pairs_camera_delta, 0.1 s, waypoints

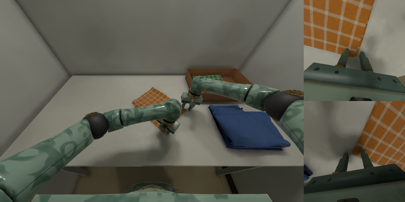R 227 49 673, -8 66 74, -99 -14 2, 37. L 76 162 573, -1 62 79, 74 54 -41, 34. Base. Head 0 49. Camera 552, 0 -66 -75

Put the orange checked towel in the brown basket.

R: position x=-1 y=+2 z=+1 rotation rx=-0.2 ry=-0.1 rz=+0.1 grip=-1 | L: position x=-1 y=+3 z=+4 | base forward=-1 left=-1 turn_left=+0.0 | head pan=+0.3 tilt=+0.1
